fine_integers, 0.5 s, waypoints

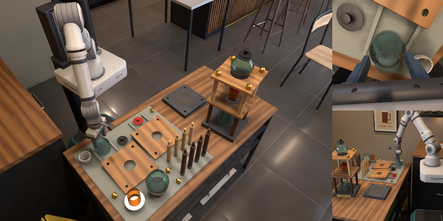R 415 -269 94, 0 0 -100, 35 -94 0, 66. Camera 1094 -644 1082, -40 55 -73, 79 61 2
41533,-26871,9415,-30893,-5545,33,6604

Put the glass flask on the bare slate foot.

41528,-26869,9459,-30923,-5408,23,2604
